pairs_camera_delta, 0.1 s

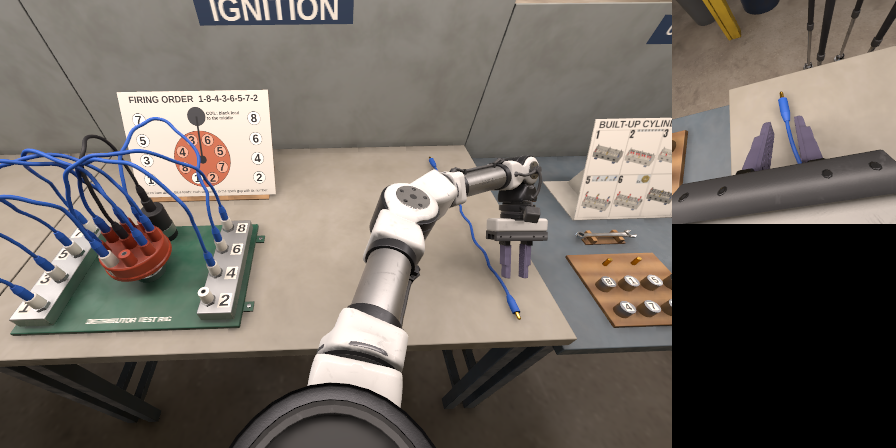R 400 108 679, 1 100 6, -100 1 -1, 28. Base. Head -2 47. Camera 635, 0 -68 -73

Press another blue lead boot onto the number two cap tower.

position x=+0 y=+6 z=-2 rotation rx=-1.0 ry=-0.3 rz=-0.4 | base forward=+0 left=+0 turn_left=+0.0
